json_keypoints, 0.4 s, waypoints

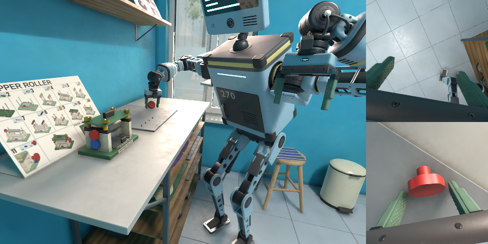R 280 -584 31, -1 -21 -98, -99 10 -1, 73. L 350 394 267, 19 8 -98, 1 -100 -8, 110. Base. Camera 910 619 370, -57 -76 -32, -80 59 4
{"right": {"points": [281.3, -558.9, 148.6, 325.9, -589.1, 31.7, 233.4, -579.4, 31.0]}, "left": {"points": [327.1, 384.5, 384.5, 351.0, 329.6, 261.9, 349.4, 459.2, 272.5]}, "base": [0.0, 0.0, 0.000]}

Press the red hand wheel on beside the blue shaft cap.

{"right": {"points": [274.9, -604.8, 149.6, 323.1, -601.8, 30.3, 230.4, -593.7, 29.3]}, "left": {"points": [327.3, 384.6, 384.8, 351.2, 329.7, 262.2, 349.6, 459.3, 272.8]}, "base": [0.1, 0.2, 0.000]}
